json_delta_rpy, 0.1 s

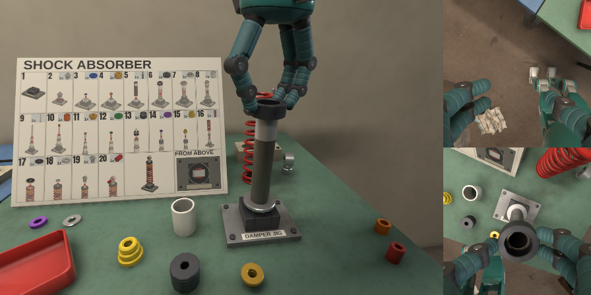R 359 -271 219, 2 -2 -100, -10 -99 1, 40, tips 0 -29 145, 12 29 147, -12 29 146. L 319 301 311, 0 0 -100, 0 -100 0, 60, tips 0 39 145, 12 -38 146, -12 -38 146. Base. Head -38 25. Camera 181 -56 273, 72 -56 -42, -61 -79 0

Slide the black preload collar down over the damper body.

{"right": {"position": {"x": 0.1, "y": 0.0, "z": -1.9}, "grip": 0.21, "thumb": {"thumb_x": 0.0, "thumb_y": -1.4, "thumb_z": -0.1}}, "left": {"grip": 0.48}}
